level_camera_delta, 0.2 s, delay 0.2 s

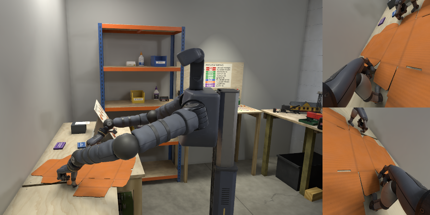R -424 604 1426, -11 99 -10, -69 -15 -71, 29, tips 14 16 108, 16 77 107, 7 43 74, -10 41 66, -21 39 60. L -442 604 1078, -12 99 9, 75 15 -64, 29, tips 13 -16 107, 16 -76 108, 6 -43 75, -10 -40 67, -21 -40 59. Base. Camera 607, 0 20 98, 100 -1 0

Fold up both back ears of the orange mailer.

R501463483478500521495t508504497i500500500m500500500r500500500l500500500 L503464518521500523497t509497498i500500500m500500500r500500500l500500500 B500500500
